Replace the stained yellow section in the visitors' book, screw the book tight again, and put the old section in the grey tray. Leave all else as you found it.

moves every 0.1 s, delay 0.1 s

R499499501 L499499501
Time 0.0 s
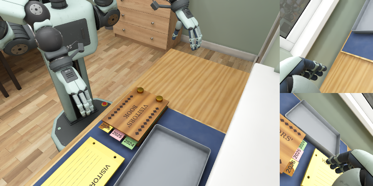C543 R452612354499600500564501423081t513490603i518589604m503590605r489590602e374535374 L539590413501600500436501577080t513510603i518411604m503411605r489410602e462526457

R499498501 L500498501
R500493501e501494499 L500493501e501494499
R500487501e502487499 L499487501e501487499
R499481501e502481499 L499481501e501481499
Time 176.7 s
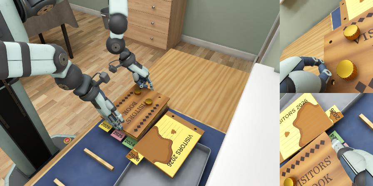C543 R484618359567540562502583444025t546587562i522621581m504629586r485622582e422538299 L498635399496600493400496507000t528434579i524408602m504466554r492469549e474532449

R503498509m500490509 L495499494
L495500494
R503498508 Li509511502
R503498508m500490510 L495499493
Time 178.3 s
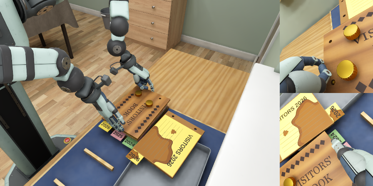C543 R484621359567540562502583444025t546587562i522621581m504629585r485622582e423539300 L499637399496600493400496507000t528434579i524408602m504466554r492469549e475534449

hold
R502498508 L495500495
R502500508 L495501495
R502500507 L495502495
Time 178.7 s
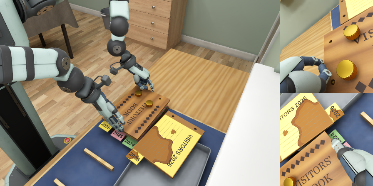C543 R484621359567540562502583444025t546587562i522621581m504629586r485622582e423540300 L499638399496600493400496507000t528434579i524408602m504466554r492469549e475534449

R502500506505499497500 L495502494
R502501506 L496502494
R502501506r500487511 L496502494499503500500
Rm500490509 L496501495
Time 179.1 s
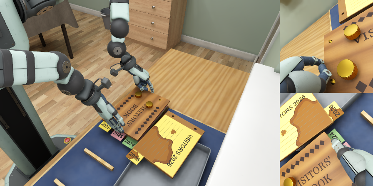C543 R484623359567540563502583445025t546587562i522621581m504628587r485621583e423541299 L499640399496600493400496507000t528434579i525408602m504466554r492469549e476536448

R502499507r500488510 L496500495i508511503
Rr500489509 Li507511503
Rm500492507
Li507510502
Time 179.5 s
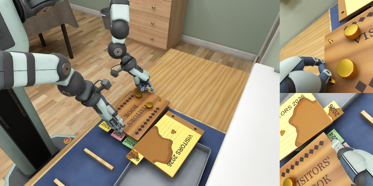C543 R484623359567540562502583445024t546587562i522621581m504627587r486619584e423541299 L499640400496600493400497507000t528434579i525409602m504466554r492469549e476536449

Rr500489509 Li507509502
R502498507m500493507 L495498495
R501498505m499494506r500490509 L496498496
R500497503 L497498498
R498497501r499491508 L499498500
R496497498504499497500 L501497502i506508501
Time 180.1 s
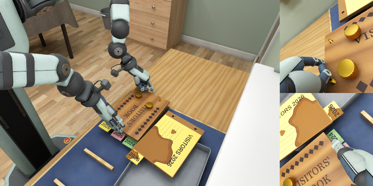C543 R483623358567539563502584445024t546587562i522621581m504626588r486618585e422541298 L499640400496600493400496508000t528434579i526410603m504466554r492469549e475536450

R495497496m500496504r500493506 L501497502i505508501
R494497495 L500497502i502505501
R494497496 L500497501500501500500i500503500
R496496496m500503497r500497503 L499496501i499502500
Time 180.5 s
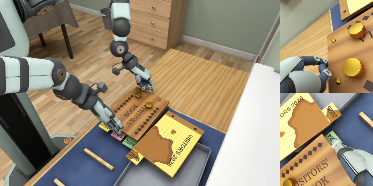C543 R481622356567536564504585447022t546587562i522621581m503622592r485614589e421541294 L500640401495600492400496509000t528434579i530415604m504466554r492469549e473536453

R497494496m500506494r500500501 L499493501i498501500
R497491498501500499500m500506494r500506495 L499490501i499497500
R499488501505500497500r500507493 L499485501i498493499
R502486503510500494500r500506494 L498482500i496493499
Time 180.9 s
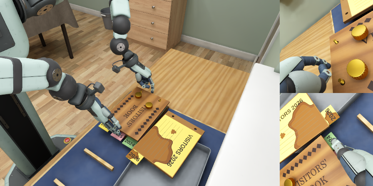C543 R481620356568534565506586449025t547587562i522621581m503628587r485616588e419539292 L501637402495600493401496509000t528434579i528414604m504466554r492469549e472534455

R504490505514499492500r500505495 L496482498i496495499e495492504
R505495505516499490500r500503497 L494484496e497492500
R502500502513500492500 L490487490i499499499
R499504499509500494500 L487490484
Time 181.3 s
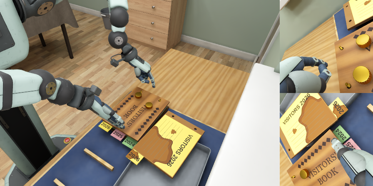C543 R483616358570512570516593467025t546587562i522621581m503629586r485622582e416547284 L499630401495600492401496509000t528434579i524408602m504466554r492469549e471529454

R497505497505500496500 L488493484
R497504497503500498500 L490495488500501500500
R498503499 L494497494
Rm500502498
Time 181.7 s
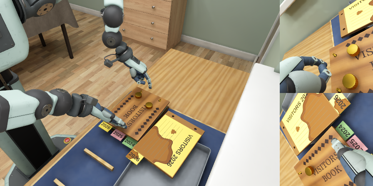C543 R483617357571504570521594474025t546587562i522621581m504627588r485621583e414551282 L495627394495600492401496510000t528434579i524408602m504466554r492469549e474525446

hold
hold
Rm499503496
Rm498503495r499501498
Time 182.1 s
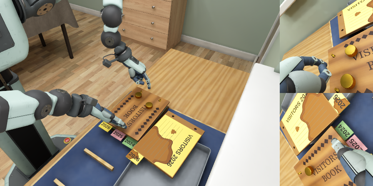C543 R483617357571505570520594473024t546587562i522621581m505627588r486621583e414551282 L495627394495600492401496510000t528434579i524408602m504466554r492469549e474525446

hold
Rm498504495
Rr499501500
hold
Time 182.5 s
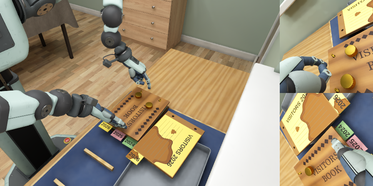C543 R483617357571504570520594473025t546587562i522621581m504627587r486621582e414551282 L495627394495600492401496510000t528434579i524408602m504466554r492469549e474525446

Rr498501498
Rm498504496r498503496
Rr498502497 Lt500502502
Rr499502497 Lt499514514i499501501m500501510
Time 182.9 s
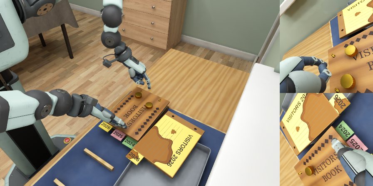C543 R483617357571504570521594474025t546587562i522621581m504628587r485621583e414551282 L495627394495600492401496510000t528435580i524408602m504466554r492469549e474525446

Rm498504495r499502497 Lt495536525i497502502m500493533r500499502
Rr500503496 Lt491558523i496503503m500465548r500499504
Rr500502497 Lt488560510m502445538
Rm497505494r501501498 Lt489543500m501458518r500499504
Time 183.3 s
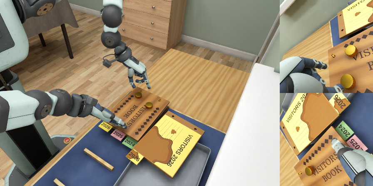C543 R483617357571504570521594473025t546587562i522621581m504627587r484621583e414551282 L495627394495600492401496510052t520488607i520410604m506437604r492468552e474525446

Rm497505493r501501498 Lm500473502r500498503
Rr501500500
Rr500499500 Lt499503499
hold
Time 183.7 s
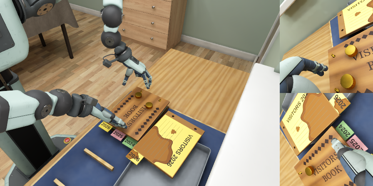C543 R483617357571504570521594473025t546587562i522621581m504627587r486619586e414551282 L495627394495600492401496510080t513510604i520413605m506411606r492466555e474525446

Rm497504495 L500500498501502499500t500493501i500503500m500503499
Rr499504495 L501500495502505499500t500489501i500507500m500507499
L502500492502509498500t500488501i500509500m500510500
L502500490503514497500t499489500i500508499m500510500
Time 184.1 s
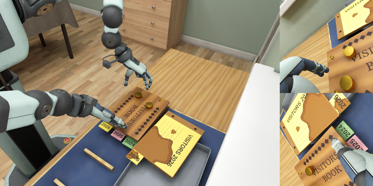C543 R483617357571504570521594473025t546587562i522621581m504627587r485619586e414551282 L496627392497600495402498520065t513498605i520422606m506419605r492466555e474526445

R498502500m497505495 L502501490504515496500t499489500i500507500m500511501
Rr500503496 L502501492503512497500t500489500i500509500m500511500
Rm497505494 L501500494502508498500t500495500i500510500m500511500
Rm497506492 Lt500496500i500503500m500505500
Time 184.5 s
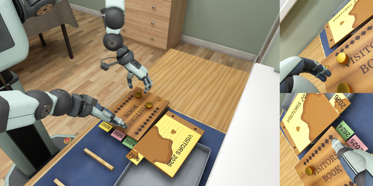C543 R483617357571504570521594473025t546587562i522621581m504628587r485619585e414551282 L497628389500600500406500534044t513488605i520432606m505431605r492466555e475527445

Li500503500m500504500
Rm497507491 Lt500497499i500503499
Lt501485497i500510498m500508498r500500498
L499502500t500497500i500502500m500502500r500501500
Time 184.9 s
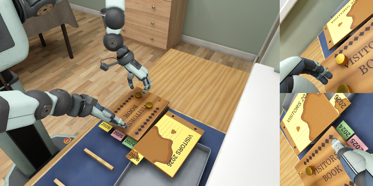C543 R483617357571504570521594474025t546587562i522621581m504628587r485619585e414551282 L497628389500600500406500535033t513482604i520437605m505436605r492466555e475527445

Rm497506492 L498507500t500504501i500498501m500499501r500500501
L498512500m500497501r500500501
L499515500
L499513500
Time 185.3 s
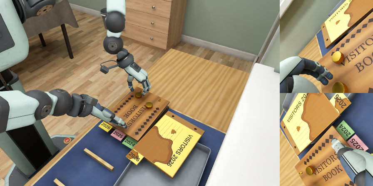C543 R483617357571504570521594474025t546587562i522621581m504628587r485619585e414551282 L497633389500600500406500535037t513485605i520436606m505436606r492466556e476530444

Rm497505492 L499509500
L499505500
Rm497507491
Rm497507491
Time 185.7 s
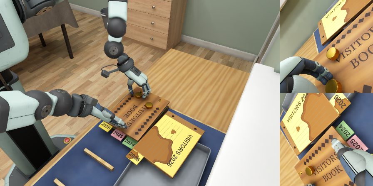C543 R483617357571504570521594474025t546587562i522621581m504628586r485619585e414551282 L497635390500600500406500535038t513486605i520436606m505436605r492466556e477532444

hold
L499499499
hold
Rm497506492
Lt500494500i500504500m500504500
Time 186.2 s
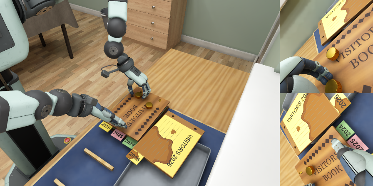C543 R483617357571504570521594474025t546587562i522621581m504628586r485620585e414551282 L496635389500600500406500535038t513486605i520436606m505436605r492466556e477532443

Lt500493500i500506500m500505500
Lt500493500i500506500m500505500
Rr500499500 L499499500500499500500t500494500i500506500m500506500
Rm497506492 Li500505500m500506500
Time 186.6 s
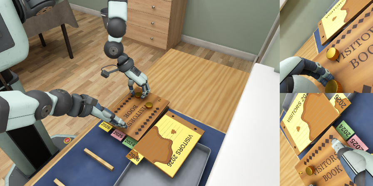C543 R483617357571504570521594474025t546587562i522621581m504628586r485619585e414551282 L496635389500600500406500535024t513479605i520442606m505442606r492466556e477532443

Lt500496499i500503499m500502499
Rr500504495 L499498500500499500500t501489497i499505498m500503498r500500498
Rm497506493 L499496500500498500500t502483494i499507497m500505497
L499495500500492500500i499508498r500500497e504498490
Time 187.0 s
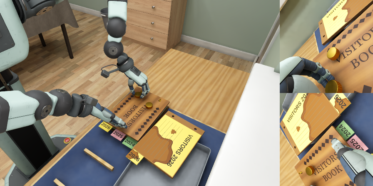C543 R483617357571504570521594474025t546587562i522621581m504628586r486618586e414551282 L496635390500600500406500533020t513476604i520443605m506444605r492466554e477532443

Rm497507491 L499496500500482500500t502484495i499510498m499507498e511496468
L499497500500475501500r500500498e514492447
Rm496506492 L499496499500473500500t501487496r500500498
L499496500500470500500t501485496i499511497r500500498
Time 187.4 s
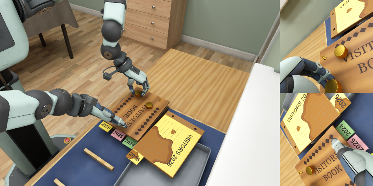C543 R483617357571504570521594474025t546587562i522621581m504628587r486619586e414551282 L496633390500600500400500497020t513476604i520443606m505444605r492466551e482529424

L499496502501465500500r500500498
L499495504501460500500t502484495r500500498
L499496505501455500500i498509497r500500498e493495453
L498498507500449500500e490494458
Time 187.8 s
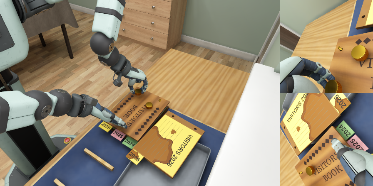C543 R483617357571504570521594474025t546587562i522621581m504628587r486619586e414551282 L496632391499600500415500447020t512476604i520444605m505444605r492466549e481527402

L498498506501445499500e492498468
L498499505501444500500r500499499e494501477
L499500504500443500500
Rm497506491 L499500504500444500500e503511498
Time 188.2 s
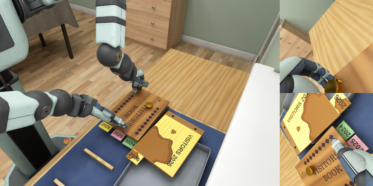C543 R483617357571504570521594474025t546587562i522621581m503628587r486619585e414551282 L496631393501600500481500402020t512476604i520443605m505444605r492465548e479527393

L498500503500444501500e505514502
Rm497507489 L499500502500444501500i499510497r499499499
Rm497507490 L499500501500459501500
Rm497506492 L499500501500481500500e502505501
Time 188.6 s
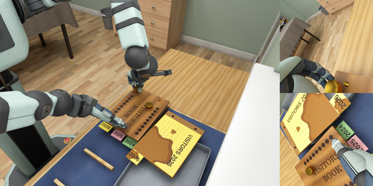C543 R483617357571504570521594474025t546587562i522621581m504628585r486619585e414551282 L496632394500600500554500416019t512476604i520443605m505445605r491464547e482533396

Rm497507490 L498499500
Rm497507492
hold
hold
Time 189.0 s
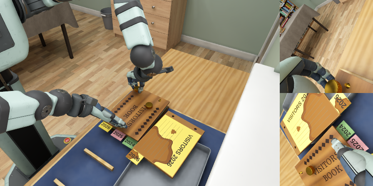C543 R483617357571504570521594474025t546587562i522621581m504629586r486619585e414551282 L496632394500600500557500418019t512476604i520443605m505445605r491464547e482532396

Rm497507490 L504501503
L508502505
Rm497506492 L507502505
Rm497505493 L505501503
